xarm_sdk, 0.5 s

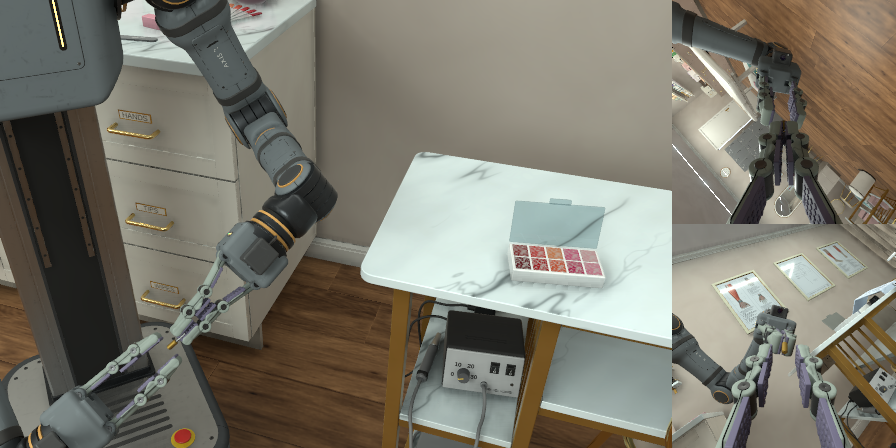R 431 64 291, -5 86 51, 67 41 -62, 24. L 425 106 317, 28 -84 -46, 45 54 -71, 2. Camera 1045 -8 881, -74 38 -56, 45 89 1
right.set_servo_cartesian([430.8, 63.6, 291.0, -50.7, -36.5, -22.5])
right.set_gripper_position(192)
left.set_servo_cartesian([424.7, 106.0, 317.3, -123.1, 32.1, 179.6])
left.set_gripper_position(12)

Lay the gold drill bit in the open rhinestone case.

right.set_servo_cartesian([432.3, 41.1, 280.8, -50.8, -36.5, -22.5])
left.set_servo_cartesian([424.8, 105.9, 317.2, -123.1, 32.2, 179.6])
left.set_gripper_position(0)
